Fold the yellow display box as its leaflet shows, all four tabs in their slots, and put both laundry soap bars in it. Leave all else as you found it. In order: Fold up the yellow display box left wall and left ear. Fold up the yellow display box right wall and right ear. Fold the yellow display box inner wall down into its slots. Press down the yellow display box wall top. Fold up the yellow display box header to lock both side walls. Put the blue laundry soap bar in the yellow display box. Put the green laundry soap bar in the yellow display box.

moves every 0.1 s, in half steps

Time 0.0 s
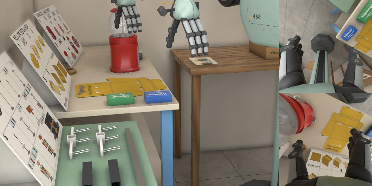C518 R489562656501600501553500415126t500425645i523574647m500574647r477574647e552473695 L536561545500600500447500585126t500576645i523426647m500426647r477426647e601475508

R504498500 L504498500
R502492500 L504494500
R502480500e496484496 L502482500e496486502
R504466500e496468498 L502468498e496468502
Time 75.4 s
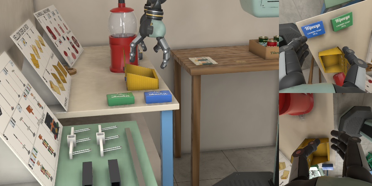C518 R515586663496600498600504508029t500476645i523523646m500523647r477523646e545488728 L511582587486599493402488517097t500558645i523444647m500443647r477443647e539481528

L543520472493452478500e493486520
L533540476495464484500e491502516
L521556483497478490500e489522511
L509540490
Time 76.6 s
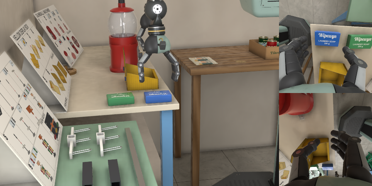C518 R515586663496600498600504507029t500476645i523523646m500523647r477523646e545488728 L518597581502599487401501489099t500559645i523442647m500442647r477442647e536484532

L498562494i500493500m500493500r500494500
L500554494
L502540496
L502528498
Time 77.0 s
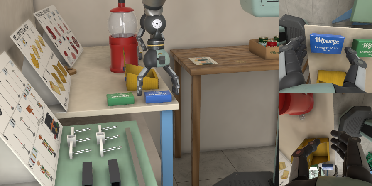C518 R515586663496600498600504508029t500476645i523523646m500523647r477523646e545488728 L517608580502599487401501488111t500565645i523437647m500436647r477437647e534492533

L504514498
hold
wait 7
L502500500t500495500i500503500m500503500r500502500
Lt500492500i500507500m500506500r500505500
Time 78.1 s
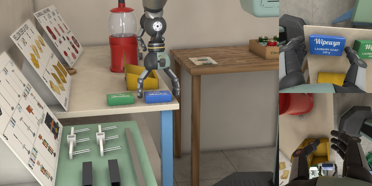C518 R515586663496600498600504508029t500476645i523523646m500523647r477523646e545488728 L517609580502599487401500488108t500564645i523438647m500438647r477438647e534494533

L502500500t500489500i500510500m500510500r500509500
Lt500490500i500511500m500511500r500510500
Li500510500m500510500r500510500
Lt500507500i500505500m500504500r500503500
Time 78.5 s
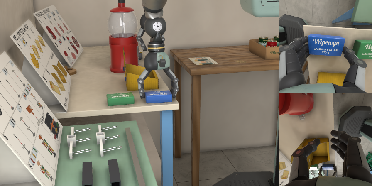C518 R515586663496600498600504508029t500476645i523523646m500523647r477523646e545488728 L517610580502599487401500488089t500555645i523448647m500448647r477448647e534494533

Li500499500m500499500r500503500
Lt500501500i500501500m500501500r500500499
Lt500492500i500504500m500504500r500503500
Lt500485501i500508500m500508500r500506500
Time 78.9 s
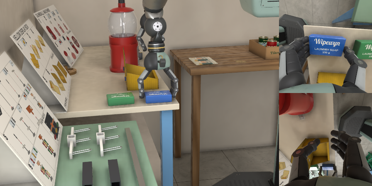C518 R515586663496600498600504508029t500476645i523523646m500523647r477523646e545488728 L517610580502599487401500488090t500557645i523450647m500450647r477450647e534494533

Lt500496500i500501500m500501500r500501500
Lt500497500i500501500m500501500
L502492502t500492500i500503500m500503500r500502500
L502462504t500487500i500506500m500506500r500505500
L501428510500498500500t500486500i500507500m500507500r500506500
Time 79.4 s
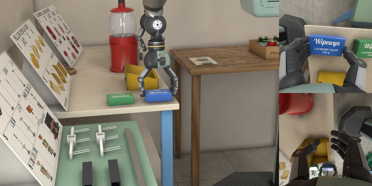C518 R515586663496600498600504508029t500476645i523523646m500523647r477523646e545488728 L517606581502599488401500488088t500555645i523450647m500450647r477450647e534492533

L495412520500490500500i500509500m500509500r500508500
L490416531500480500500t500487500
L482434543500466500500
L478460545500452500500m500508500e488474549
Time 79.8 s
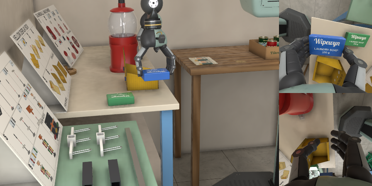C518 R515586663496600498600504508029t500476645i523523646m500523647r477523646e545488728 L515589587504599488404500473087t500555645i523451647m500450647r477451647e535484535

L482478537500446500500e490480541
L491486520500444500500e493500522
L497490512500444500500e496508504
L497490510500444500500e496508504
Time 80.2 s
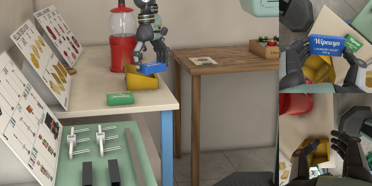C518 R515586664496600498600504508029t500476645i523523646m500523647r477523646e545488728 L512586593508599491423500436087t500555645i523451647m500450647r477451647e534482540

L495492510500446500500e499494510
L495492512500446500500e500490506
L495490512500446502500
L497490512500444500500
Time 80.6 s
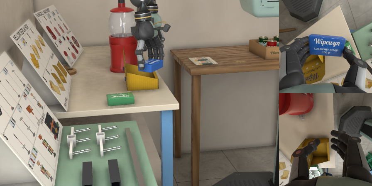C518 R515586663496600498600504508029t500476645i523523646m500523647r477523646e545488728 L510585595511599494451500413087t500555645i523451647m500450647r477451647e534481541

L497492512500444500500
L495490520500446500500
L492490548500450500500e489506529
L492492577500458500500e485490561
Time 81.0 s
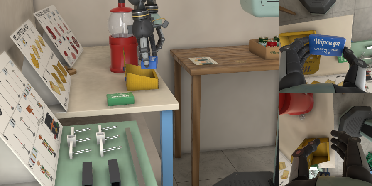C518 R515586663496600498600504508029t500476645i523523646m500523647r477523646e545488728 L509583602513599500496500400087t500555645i523451647m500450647r477451647e532484542

L493494600500476500500e481494591
L492500611e481504603
L489516601
L484528579
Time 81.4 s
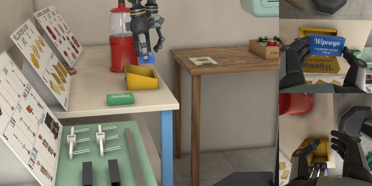C518 R515586664496600498600504507029t500476645i523523646m500523647r477523646e545488728 L506584624513599501507500400087t500555645i523451647m500450647r477451647e529484563

L490520543
L497504512
L502498498
hold
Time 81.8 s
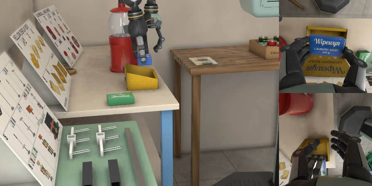C518 R515586664496600498600504508029t500476645i523523646m500523647r477523646e545488728 L504587630513599501506500400087t500555645i523451647m500450647r477451647e528487569

L502498498500498502500
L502498498
hold
hold
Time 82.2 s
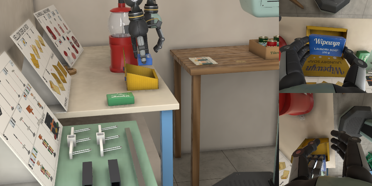C518 R515586664496600498600504507029t500476645i523523646m500523647r477523646e545488728 L504587630512599501507500400087t500555645i523451647m500450647r477451647e528487569

hold
hold
L502496498
L502496496
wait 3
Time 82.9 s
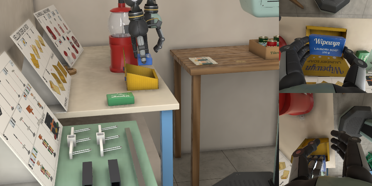C518 R515586664496600498600504508029t500476645i523523646m500523647r477523646e545488728 L504587630512599501507500400087t500555645i523451647m500450647r477451647e528487568

L504526498500498500500
L506556498
L506566500500498500500
L504560500
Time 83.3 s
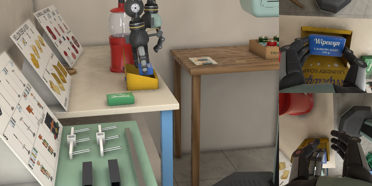C518 R515586664496600498600504507029t500476645i523523646m500523647r477523646e545488728 L505599630512599501509500400087t500555645i523451647m500450647r477451647e527493569

L508554500e497532510
L512546499e499526510
L516526499
L518508499
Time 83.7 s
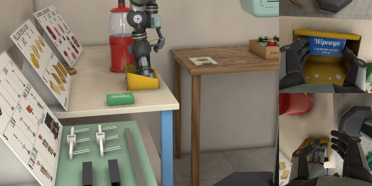C518 R515586664496600498600504508029t500476645i523523646m500523647r477523646e545488728 L507607630512599501509500400087t500555645i523451647m500450647r477451647e527499571

L512498499
hold
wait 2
L502498498
L502502498
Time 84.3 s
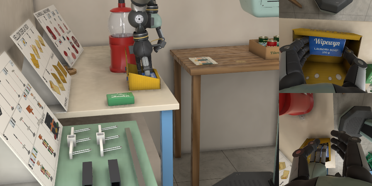C518 R515586664496600498600504507029t500476645i523523646m500523647r477523646e545488728 L508607630512599501509500400087t500555645i523451647m500450647r477451647e527499570

L502506498
L504506498
L504504498
L504506500
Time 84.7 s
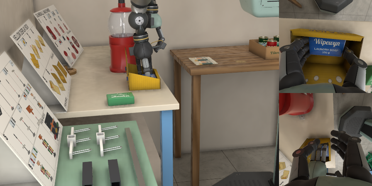C518 R515586664496600498600504508029t500476645i523523646m500523647r477523646e545488728 L508609630512599501509500400087t500555645i523451646m500450646r477451647e527500570

hold
L502496498
hold
hold
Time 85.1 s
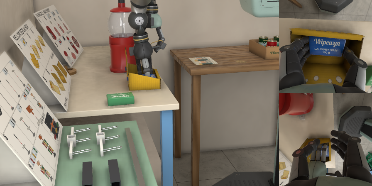C518 R515586664496600498600504508029t500476645i523523646m500523647r477523646e545488728 L508609630512599501509500400087t500556645i523451646m500451646r477451647e527500570

hold
hold
hold
R504472498e504468494 L502500498t500489501i500505500m500505500r500504500
R508444498502500498500e507442490 Lt500496500i500502500m500502500r500501500
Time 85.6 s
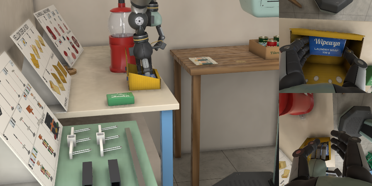C518 R515582664496600498600504508029t500476645i523523646m500523647r477523646e545485727 L508609630512599501509500400087t500556645i523451646m500451646r477451646e527500570

R510432495e513430489 Lt500501500i500499500m500499500r500499500
R510440495502500498500e513444489 L502496498
R506460498e508470494 L502478500t500501500i500499500m500499500r500499500
Re500492496 L504458500t500501500i500499500m500499500r500499500
